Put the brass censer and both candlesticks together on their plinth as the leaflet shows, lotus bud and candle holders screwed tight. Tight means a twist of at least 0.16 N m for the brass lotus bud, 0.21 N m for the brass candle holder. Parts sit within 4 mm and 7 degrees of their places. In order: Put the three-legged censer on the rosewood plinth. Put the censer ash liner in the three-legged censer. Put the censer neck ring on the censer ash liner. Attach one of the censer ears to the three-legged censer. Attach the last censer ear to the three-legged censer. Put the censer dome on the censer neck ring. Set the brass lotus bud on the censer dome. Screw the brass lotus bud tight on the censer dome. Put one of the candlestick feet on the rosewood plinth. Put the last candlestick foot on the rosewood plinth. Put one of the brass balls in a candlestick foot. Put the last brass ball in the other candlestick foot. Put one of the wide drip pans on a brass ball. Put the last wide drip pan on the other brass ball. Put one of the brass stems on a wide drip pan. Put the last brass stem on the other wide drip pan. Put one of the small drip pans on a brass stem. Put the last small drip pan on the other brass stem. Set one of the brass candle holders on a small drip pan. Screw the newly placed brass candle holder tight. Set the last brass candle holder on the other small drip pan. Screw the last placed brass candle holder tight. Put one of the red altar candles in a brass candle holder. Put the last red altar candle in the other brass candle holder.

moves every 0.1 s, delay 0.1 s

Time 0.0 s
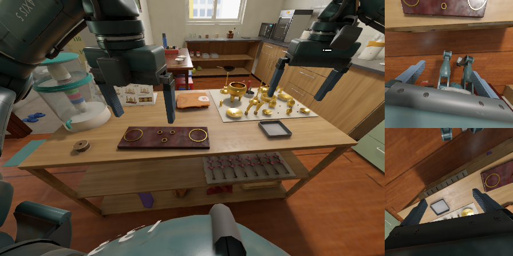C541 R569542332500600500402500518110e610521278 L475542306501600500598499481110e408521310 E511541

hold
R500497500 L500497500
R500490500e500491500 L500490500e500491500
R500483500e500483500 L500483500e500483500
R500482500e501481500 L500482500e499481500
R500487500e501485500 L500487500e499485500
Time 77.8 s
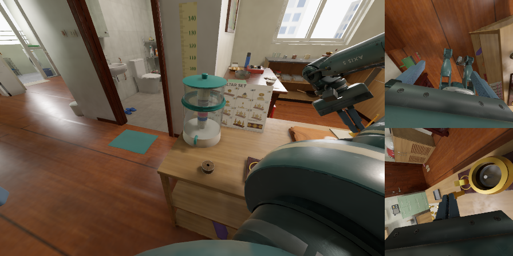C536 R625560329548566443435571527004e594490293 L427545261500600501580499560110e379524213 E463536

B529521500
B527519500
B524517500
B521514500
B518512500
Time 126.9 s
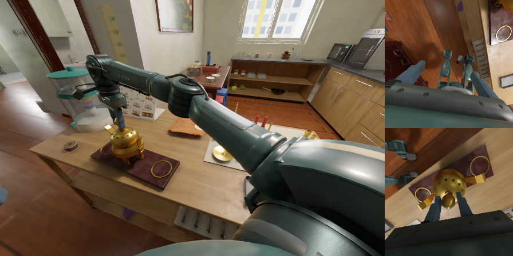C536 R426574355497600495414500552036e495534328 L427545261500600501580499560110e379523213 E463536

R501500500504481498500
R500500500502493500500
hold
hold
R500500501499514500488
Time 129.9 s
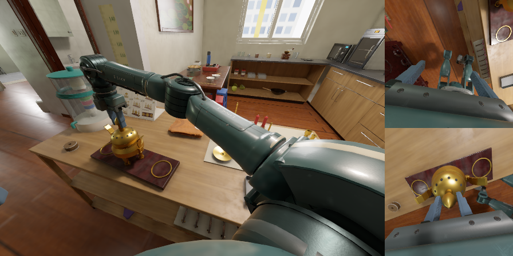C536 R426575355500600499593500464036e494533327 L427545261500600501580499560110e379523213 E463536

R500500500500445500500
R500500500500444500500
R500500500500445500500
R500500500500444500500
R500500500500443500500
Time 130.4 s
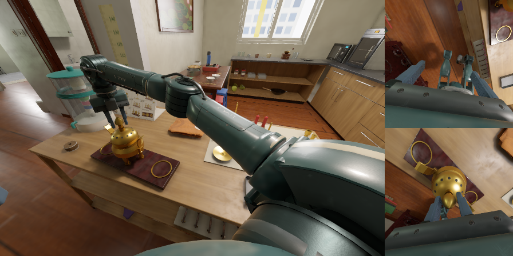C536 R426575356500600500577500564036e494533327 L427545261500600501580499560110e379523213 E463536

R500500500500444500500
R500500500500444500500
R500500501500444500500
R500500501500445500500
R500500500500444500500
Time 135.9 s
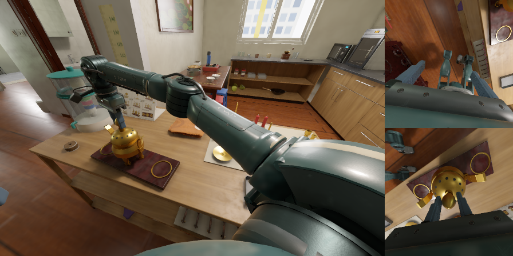C536 R426575356500600500413500550036e495533327 L427545261500600501580499560110e379524213 E463536

R500500500500482499500
R500500500500494500500
hold
hold
R500501500500513500488
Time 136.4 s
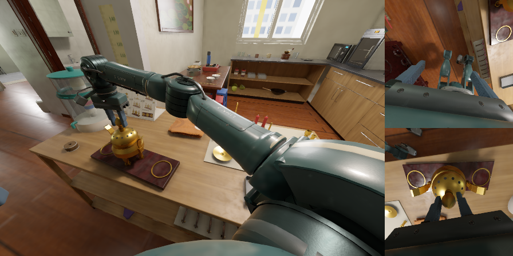C536 R426575356500600500402500520036e494533327 L427545261500600501580499560110e379524213 E463536

R500501500500528500500
R500501501500542500500
R500501500500551500500
R500501500500555500500
R500501500500556500494
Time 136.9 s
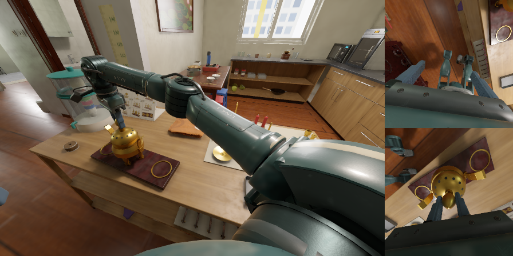C536 R426575356500600500430500571029e494533327 L427545261500600501580499560110e379524213 E463536

R499501500500556500500
R499502500500556500500
R500502500501556500500
R500502501501556500500
R500501501500556500500
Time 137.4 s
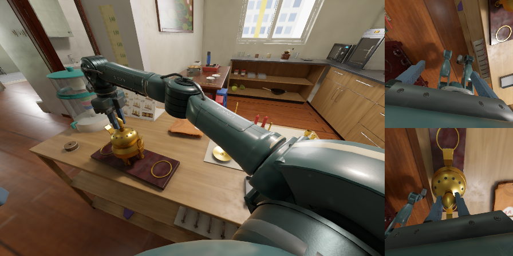C536 R426575356500600500530500595029e494533327 L427545261500600501580499560110e379524213 E463536

R500501501500556500500e499505500
R500501501501556500500
R500501500501556500500
R501501500500556500500
R501501500500555500500
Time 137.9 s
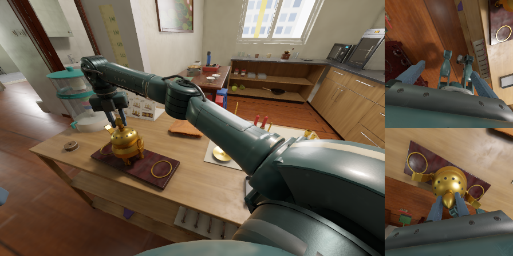C536 R426575356500600500598500519029e494535327 L427545261500600501580499560110e379524213 E463536

R500501500500556500500
R500501500500554500500
R500501500500545500500
R500501500500531500515
R500500500500505500507
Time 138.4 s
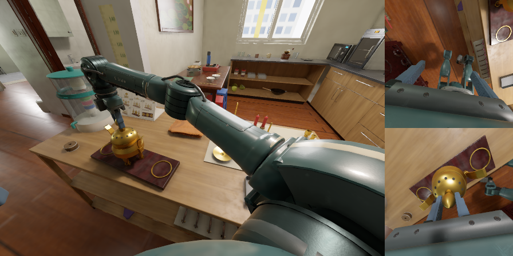C536 R426575356500600500569500428029e494535327 L427545261500600501580499560110e379524213 E463536

R500499500500480500500
R500498500500460500500
R500499500500449500500
R500500500500445500500
R500500500500445500500
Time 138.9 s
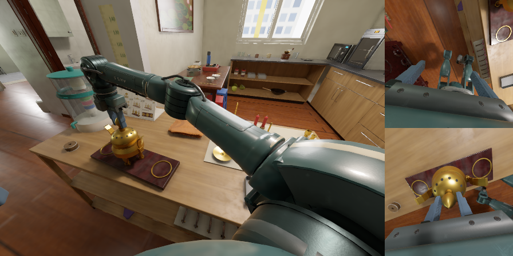C536 R426575356500600500593500463036e494534327 L427545261500600501580499560110e379524213 E463536

R500500500500444500500
R500500500500444500500
R500500500500444500500
R500500500500444500500
R500500500500444500500
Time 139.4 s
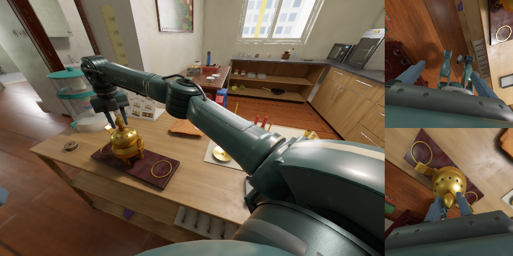C536 R426575356500600500577500564036e495534327 L427545261500600501580499560110e379524213 E463536

R500500500500444500500
R500500500500445499500
R500500501500444499500
R500500500499445500500
R500500500499444500500
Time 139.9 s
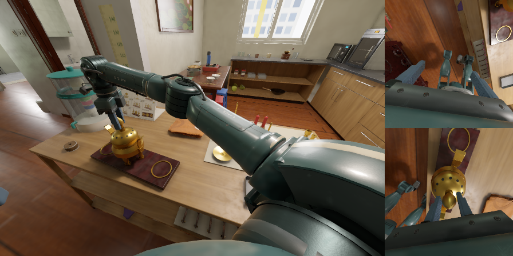C536 R426575356500600500480500598036e494534327 L427545261500600501580499560110e379524213 E463536

R500499500500444500500
R499499499500446500500
R500500500500456500500
R500500500500467500500
R500500500500481500500
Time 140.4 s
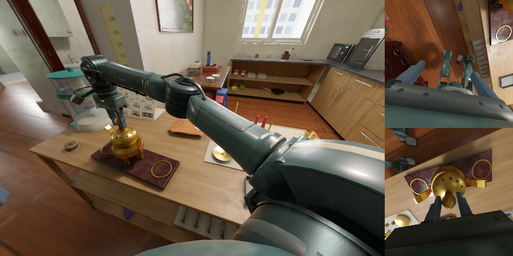C536 R426575356500600500407500536036e494533327 L427545261500600501580499560110e379524213 E463536

R500500500
hold
hold
hold
R500501501500513500488
R499501501500528500500
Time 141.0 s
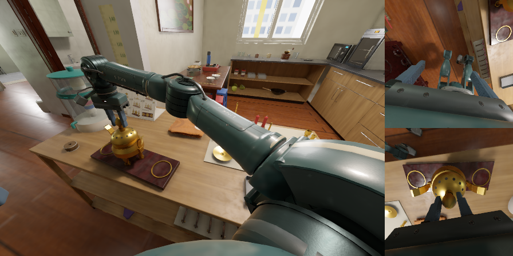C536 R426575356500600500402500520036e495533327 L427545261500600501580499560110e379524213 E463536

R499501501500541500500
R500501500500551500500
R500501501500555500500
R500501501500556500494
R500502500501556500500
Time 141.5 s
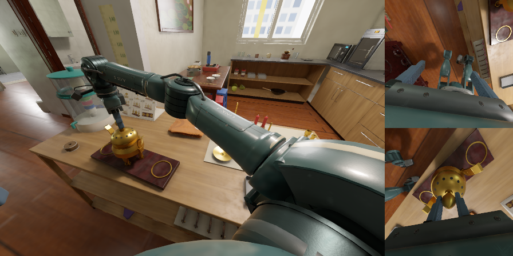C536 R426575356500600499447501585029e494533327 L427545261500600501580499560110e379524213 E463536

R500502500501556500500
R500502501500556500500
R500502501500556500500
R500502501500556500500
R500502501500556500500
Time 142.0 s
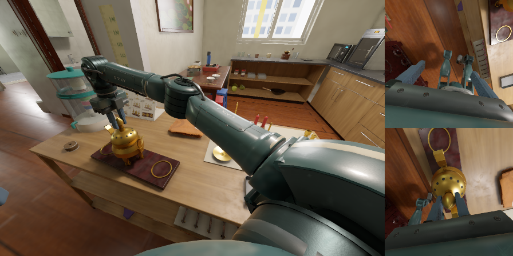C536 R426575356500600499549500587029e494534327 L427545261500600501580499560110e379524213 E463536

R500502501501556500500
R500502501501557500500
R501501501500556500500
R501501501500556500500
R501501500500556500500
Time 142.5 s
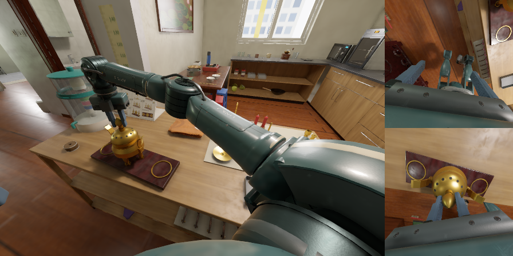C536 R426575356500600500600500498029e494534327 L427545261500600501580499560110e379524213 E463536

R501501500500554500500e500505501
R500501500500545500500
R500501500500532500514
R500500500500506500507
R500499500500479500500
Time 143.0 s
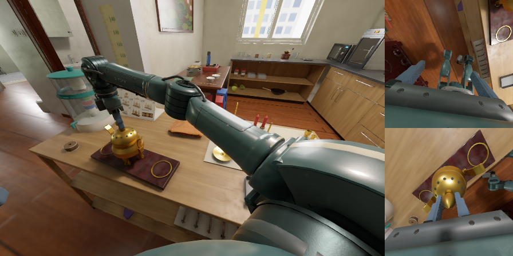C536 R426576356500600500561500421032e494535327 L427545261500600501580499560110e379524213 E463536

R500498500500460500500
R500499500500449500500
R500500500500445500500
R500500500500444500500
R500500500500444500500
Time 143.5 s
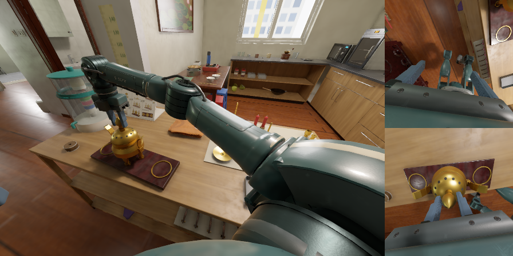C536 R426575356500600500599500484036e494534327 L427545261500600501580499560110e379524213 E463536

R500500500500444500500
R500500500500445500500
R500500500500444500500
R499500500500444500500
R499500500500444500500
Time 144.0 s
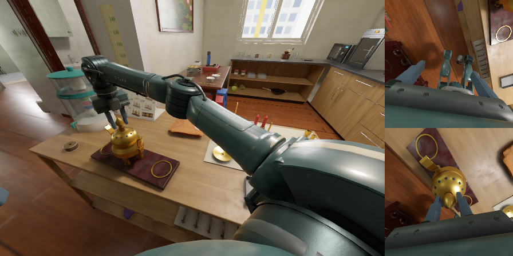C536 R426575356500600500561500579036e495534327 L427545261500600501580499560110e379524213 E463536

R500500500500444500500
R500500500500444500500
R500500500500444500500
R500500500500444500500
R500500500500445500500
